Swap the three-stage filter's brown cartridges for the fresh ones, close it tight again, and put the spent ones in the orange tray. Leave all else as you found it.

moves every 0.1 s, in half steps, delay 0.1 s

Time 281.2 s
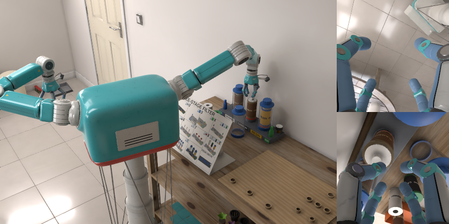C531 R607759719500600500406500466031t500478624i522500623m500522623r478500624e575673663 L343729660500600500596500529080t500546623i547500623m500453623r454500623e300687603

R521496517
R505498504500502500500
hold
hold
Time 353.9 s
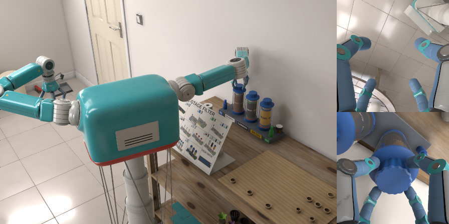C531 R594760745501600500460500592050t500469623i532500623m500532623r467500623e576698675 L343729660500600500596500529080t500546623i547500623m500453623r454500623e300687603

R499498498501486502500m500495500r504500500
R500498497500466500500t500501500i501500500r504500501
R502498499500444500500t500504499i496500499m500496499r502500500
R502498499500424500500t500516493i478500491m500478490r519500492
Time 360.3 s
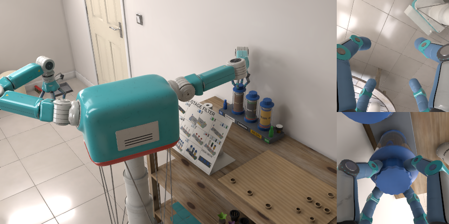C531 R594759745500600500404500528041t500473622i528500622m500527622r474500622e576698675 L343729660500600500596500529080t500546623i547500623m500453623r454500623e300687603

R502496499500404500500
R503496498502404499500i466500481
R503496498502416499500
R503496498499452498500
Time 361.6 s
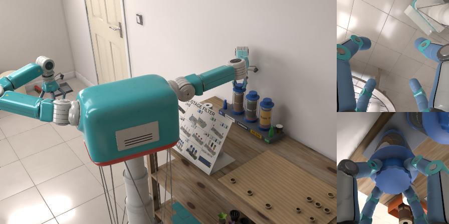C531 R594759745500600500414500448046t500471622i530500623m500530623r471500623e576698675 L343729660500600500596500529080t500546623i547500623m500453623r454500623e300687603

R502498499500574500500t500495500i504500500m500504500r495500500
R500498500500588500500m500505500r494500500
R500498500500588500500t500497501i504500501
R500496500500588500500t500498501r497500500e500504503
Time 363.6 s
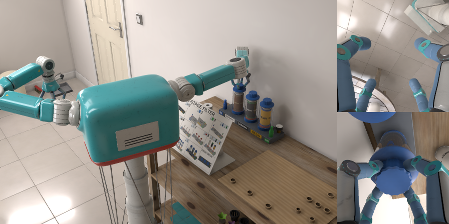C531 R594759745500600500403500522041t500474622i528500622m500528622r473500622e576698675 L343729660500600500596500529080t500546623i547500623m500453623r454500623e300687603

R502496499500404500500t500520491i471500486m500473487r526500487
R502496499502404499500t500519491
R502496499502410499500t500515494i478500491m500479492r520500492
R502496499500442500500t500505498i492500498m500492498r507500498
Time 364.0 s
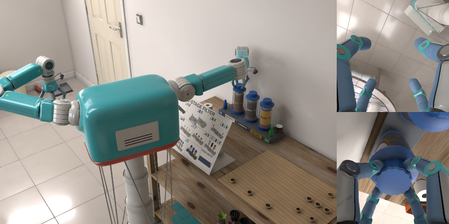C531 R594759745500600500411500454041t500473622i528500623m500528622r473500622e576699675 L343729660500600500596500529080t500546623i547500623m500453623r454500623e300687603

R502496499500478500500t500499500i501500500m500501500r499500500
R502496499500500500500t500498500i502500500m500502500r498500500
R502498499500512500500t500497500i503500500m500503500r498500500
R502498499500542500500t500496500i503500500m500503500r497500500
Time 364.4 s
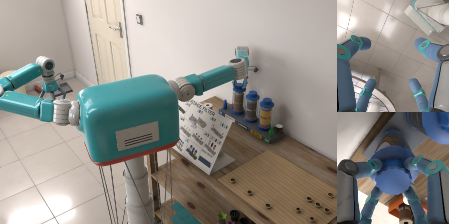C531 R594759745500600500414500449047t500471623i530500623m500531623r470500623e576699675 L343729660500600500596500529080t500546623i547500623m500453623r454500623e300687603

R500498497500572500500t500495500i505500500m500505500r494500500
R499498498500586500500t500496500
R499498498500588500500t500497500m500502500
R500496500500588500500
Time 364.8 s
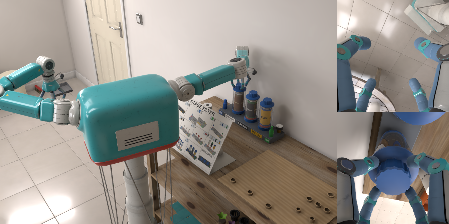C531 R594759745500600500400500506056t500466623i535500623m500535623r465500623e576698675 L343729660500600500596500529080t500546623i547500623m500453623r454500623e300687603

R502496499500588500500e500502500
R502498499500588500500
R500500497500588500500
R500498500501588502500
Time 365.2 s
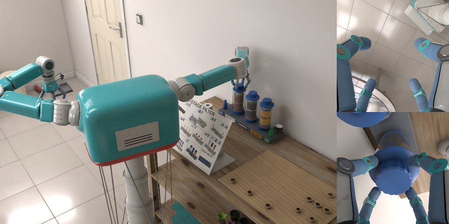C531 R594759745500600500425500566057t500465623i535500623m500535623r464500623e576697675 L343729660500600500596500529080t500546623i547500623m500453623r454500623e300687603

R500498500500582500500t500503500i496500500m500496500r503500500
R499496498500552500500t500504500i495500500r504500500
R500496497500518500500t500504500i495500500m500495500r504500500
R500498497500500500500t500504500i495500500m500496500r504500500
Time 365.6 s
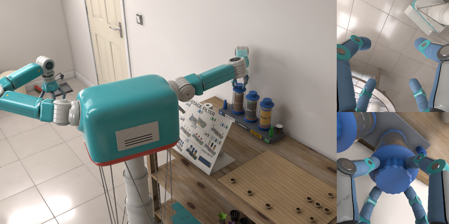C531 R594759745501600500457500590050t500468623i531500623m500532623r468500623e576697675 L343729660500600500596500529080t500546623i547500623m500453623r454500623e300687603

R502498499500490500500t500504500i495500500m500496500r504500500
R500498500500472500500t500504500i500500499m500496500r504500500
R502498499500450500500t500500501i498500499m500499500r501500500
R502498499500428500500t500513495i479500492m500481493r518500493
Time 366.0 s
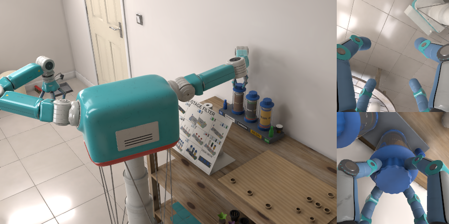C531 R594759745500600500439500579045t500471623i530500623m500529623r471500623e576697675 L343729660500600500596500529080t500546623i547500623m500453623r454500623e300687603

R502498499500412500500t500524488i464500481m500466481r533500482
R502498499500404500500t500528484i460500475m500461475r537500477
R502496499500404500500t500525487i463500478m500465479r533500481e502510499
R502496499500404500500t500523489i466500481m500467481r531500483
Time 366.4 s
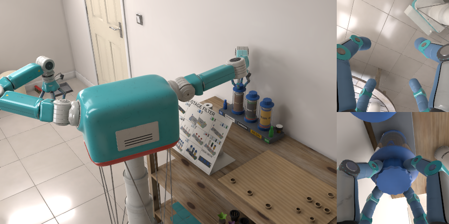C531 R594759745500600500402500522041t500473622i528500622m500527622r474500622e576698675 L343729660500600500596500529080t500546623i547500623m500453623r454500623e300687603

R502496499500404500500t500521489i467500482m500468482r529500484
R500496497502404499500t500521490i468500483m500469483r528500485
R502496499502410499500t500516493i475500489m500476489r522500490
R502496499500444500500t500506498i491500497m500491497r508500497
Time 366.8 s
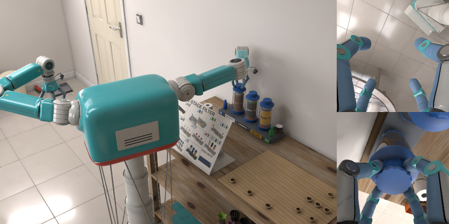C531 R594759745500600500412500453041t500473622i528500622m500528622r474500622e576698675 L343729660500600500596500529080t500546623i547500623m500453623r454500623e300687603

R502498499500480500500t500499500i501500500m500501500r499500500
R502498499500498500500t500498500i502500500m500502500r498500500
R502498499500512500500t500497500i503500500m500503500r498500500
R502498499500550500500t500496500i503500500m500503500r497500500
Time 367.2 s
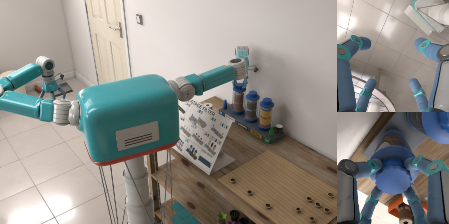C531 R594758745500600500414500449047t500470622i531500623m500531623r471500622e576699675 L343729660500600500596500529080t500546623i547500623m500453623r454500623e300687603

R502498499500590500500t500495500i505500500m500505500r494500500
R500498497500606500500r495500500
R499498498500608500500t500497501r496500501
R500496500500608500500
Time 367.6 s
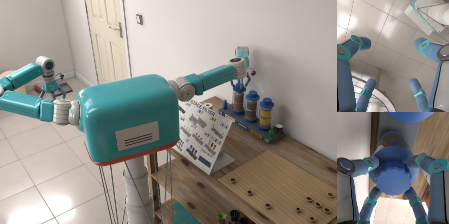C531 R594759745500600500402500520056t500465623i535500623m500535623r466500622e576697675 L343729660500600500596500529080t500546623i547500623m500453623r454500623e300687603

R500496500500610500500e500502503
R502498499500610500500
R500498497500602500500t500505500i497500500m500496500r504500500
R502496499500566500500t500506500i496500500r505500500
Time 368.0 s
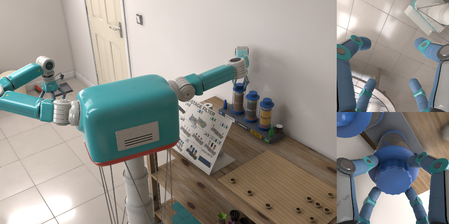C531 R594758745500600500446500584056t500466623i535500623m500535623r465500623e576697675 L343729660500600500596500529080t500546623i547500623m500453623r454500623e300687603

R500498500500524500500t500506499i496500500m500496500r505500500
R499500498500500500500t500505499i496500500m500496500r505500500
R500498497500494500500t500503500i496500500m500496500r505500500
Rt500499500i496500500m500496500
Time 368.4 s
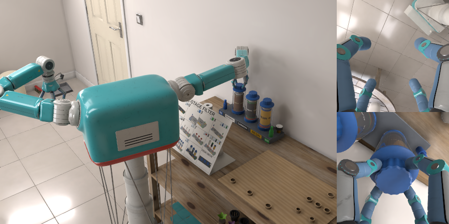C531 R594759745500600500454501589045t500471623i531500623m500530623r471500623e576697675 L343729660500600500596500529080t500546623i547500623m500453623r454500623e300687603

R500498500t500505498i492500498m500492498r508500497
R500498500t500519492i475500489m500475489r525500488
Rt500528485i462500477m500463477r537500476
R502496499501496502500t500527486m500464478r536500478
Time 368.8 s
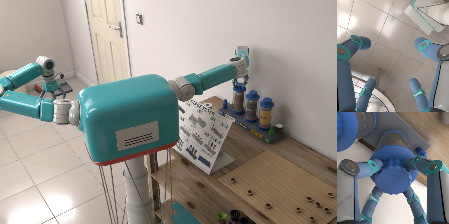C531 R594759745500600499454501589041t500473622i528500622m500527622r474500622e576697675 L343729660500600500596500529080t500546623i547500623m500453623r454500623e300687603

R500496500502474499500t500525487i466500480m500466480r534500480
R500496500502450499500t500523489i467500482m500467482r532500482
R500496500500428500500i468500483m500468483r531500483
R500496500500414500500t500522489m500469483
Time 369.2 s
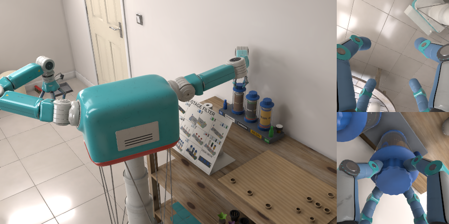C531 R594759745500600500426500568041t500473622i528500622m500527622r474500622e576697675 L343729660500600500596500529080t500546623i547500623m500453623r454500623e300687603

R502496499500408500500i469500484m500469484
R500496497500404500500t500522490r530500484
R500496497500404500500e502508496
R502496499500406500500
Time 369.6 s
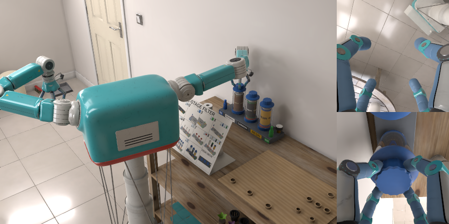C531 R594759745500600500400500504041t500473622i528500622m500528622r474500622e576698675 L343729660500600500596500529080t500546623i547500623m500453623r454500623e300687603

R502496499500406500500
R500496497502412499500t500516493i476500489m500476489r523500489
R502496499502442499500t500506498i491500497m500491497r509500497
R503496498500478500500t500499500i501500500m500501500r499500500
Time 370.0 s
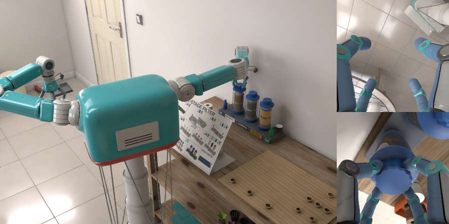C531 R594758745500600500415500447042t500473622i528500622m500528622r473500622e576698675 L343729660500600500596500529080t500546623i547500623m500453623r454500623e300687603

R503496498500500500500t500498500i502500500m500502500r498500500
R502498499500514500500t500497500i503500500m500502500r498500500
R502498499500550500500t500496500i504500500m500503500r497500500
R500498497500588500500t500495500i505500500m500505500r494500500
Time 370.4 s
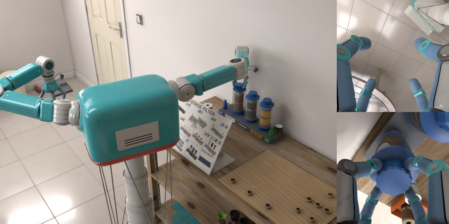C531 R594758745500600500408500460049t500469622i532500622m500532623r470500623e576698675 L343729660500600500596500529080t500546623i547500623m500453623r454500623e300687603

R499496498500606500500t500496500m500505500r494500500
R500498500501608502500t500497501i502500501m500503501
R500498500501608502500
R502498499500608500500
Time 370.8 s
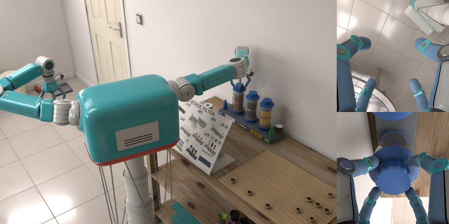C531 R594758745500600500408500539058t500465623i535500623m500536623r464500623e576697675 L343729660500600500596500529080t500546623i547500623m500453623r454500623e300687603

R500496497500608500500e501502502
R499496498501600502500t500505500i496500500m500495500r503500501
R500500497501562502500i495500500m500494500r509500501
R502498499500524500500t500506500i494500500m500494500r504500501
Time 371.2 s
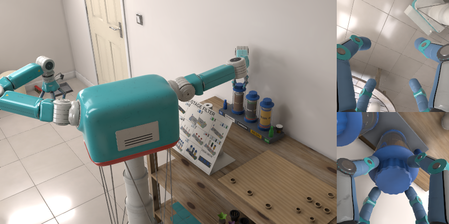C531 R594758745500600500452500588051t500468623i533500623m500533623r467500623e576697675 L343729660500600500596500529080t500546623i547500623m500453623r454500623e300687603

R500498500500502500500t500505500i494500500m500494500r506500500
R500498500500490500500t500505499i493500498m500493498r507500498
R500498500500472500500t500514494i479500491m500479491r521500491
R502498499500450500500t500523489i468500483m500469483r531500484
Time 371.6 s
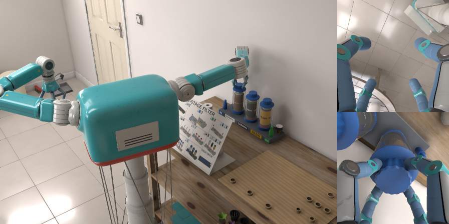C531 R594758745500600500446500584043t500472623i529500623m500528623r473500623e576697675 L343729660500600500596500529080t500546623i547500623m500453623r454500623e300687603

R502496499500428500500t500521490i471500485m500471485r528500486
R502496499500414500500t500519491i472500487m500473487r526500488
R502496499500408500500
R502494499500406500500r525500488
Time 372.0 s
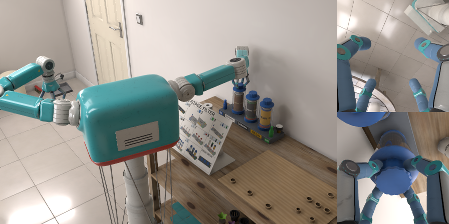C531 R594758745500600500407500538041t500473622i528500622m500528622r473500622e576698675 L343729660500600500596500529080t500546623i547500623m500453623r454500623e300687603

R502496499502406499500
R502496499502406499500
R502494499499406498500
R502496499499412498500t500514494i479500491m500479491r520500492
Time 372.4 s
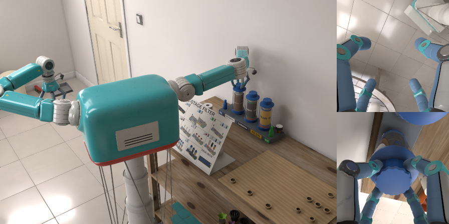C531 R594758745500600500405500468041t500473622i528500622m500528622r473500622e576698675 L343729660500600500596500529080t500546623i547500623m500453623r454500623e300687603

R502496499500444500500t500505498i492500498m500492498r507500498
Rt500499500i501500500m500501500r499500500
Rt500498500i502500500m500502500r498500500
R503496498502512499500t500497500i503500500m500503500r497500500
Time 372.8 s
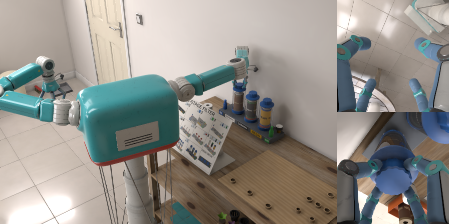C531 R594758745500600500416500446046t500471623i530500623m500530623r471500623e576698675 L343729660500600500596500529080t500546623i547500623m500453623r454500623e300687603

R502498499502550499500t500496500i504500500m500503500r497500500e502502496
R500498497500586500500t500495500i504500500m500505500r494500500
R500498497500604503500i504500500
R500498500501608502500t500497500
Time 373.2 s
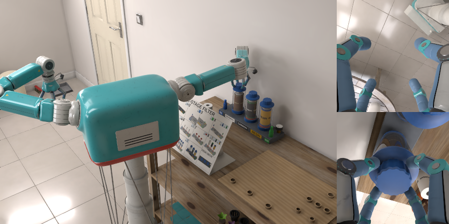C531 R594758745500600500400500498055t500466623i534500623m500535623r466500623e576698675 L343729660500600500596500529080t500546623i547500623m500453623r454500623e300687603

R500498500500608500500m500501500
R499498498500606500500
R500496500500606500500
R502498499500600500500t500503500i496500500m500496500r504500500
